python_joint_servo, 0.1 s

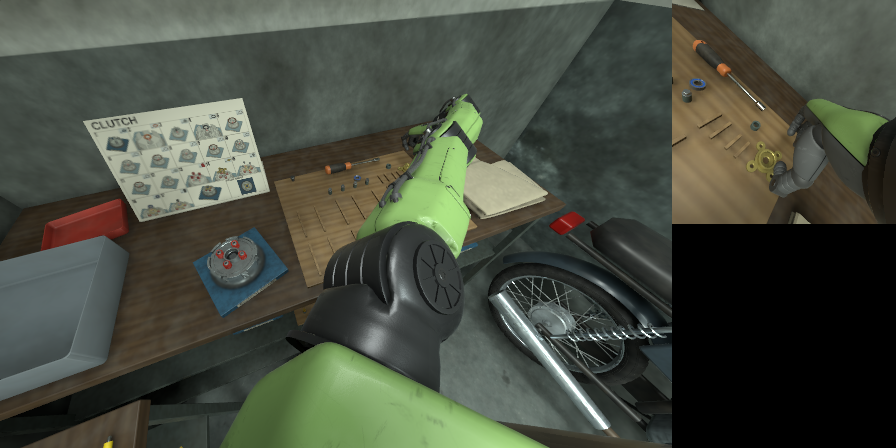R joints -54 81 9 62 107, 110 -829 78, 0 0 -100, 84 -54 0, 29, tips 16 16 107, 16 77 107, 6 44 74, -10 40 66. Torso joints 674. Base. Head -66 52. Camera 80 -68 573, 25 -56 -79, -91 -41 0
arm.servo_j([-0.950, 1.410, 0.156, 1.081, 1.874])
arm.gripper.move(0.029)
arm.move_thumb(0.016, 0.016, 0.107)
arm.move_index(0.016, 0.077, 0.107)
arm.move_middle(0.006, 0.044, 0.074)
arm.move_ring(-0.010, 0.040, 0.066)
torso.move(0.674)
base.move(0.000, 0.000, 0.000)
head.move(-1.153, 0.909)

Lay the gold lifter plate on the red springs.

arm.servo_j([-0.951, 1.413, 0.146, 1.090, 1.878])
arm.move_index(0.016, 0.078, 0.107)
torso.move(0.673)
